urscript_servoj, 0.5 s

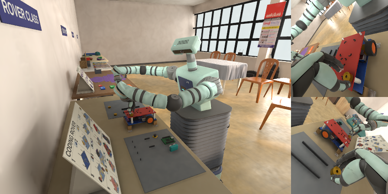R joints 82 71 -54 79 149 -94 -35, 582 -262 138, 1 0 -100, 3 100 0, 17, tips 12 24 104, 21 53 106, 5 54 105. L joints 92 34 -50 60 149 -119 -38, 581 57 127, 0 0 -100, 57 82 0, 34, tips 13 -16 105, 20 -62 105, 5 -63 105. Torso joints 137. Base. Camera 793 930 560, -31 -88 -35, -94 34 -1
servoj([1.4323, 1.2419, -0.9479, 1.3820, 2.6045, -1.6438, -0.6185]) # right
rq_move(203) # right
set_thumb([0.012, 0.024, 0.104]) # right
set_index([0.021, 0.053, 0.106]) # right
set_middle([0.005, 0.054, 0.105]) # right
servoj([1.5993, 0.6020, -0.8648, 1.0485, 2.6060, -2.0741, -0.6606]) # left
rq_move(147) # left
set_thumb([0.013, -0.016, 0.105]) # left
set_index([0.020, -0.062, 0.105]) # left
set_middle([0.005, -0.063, 0.105]) # left
set_torso([0.137])
set_base([0.000, 0.000, 0.0000])

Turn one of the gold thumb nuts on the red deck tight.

servoj([1.4886, 1.0930, -0.9546, 1.6909, 2.6630, -1.7306, -0.5929]) # right
rq_move(250) # right
set_thumb([0.014, 0.039, 0.100]) # right
set_index([0.019, 0.044, 0.103]) # right
set_middle([0.005, 0.048, 0.103]) # right
servoj([1.6008, 0.6034, -0.8644, 1.0497, 2.6065, -2.0746, -0.6599]) # left
set_middle([0.005, -0.062, 0.105]) # left
set_base([0.000, 0.000, -0.0002])
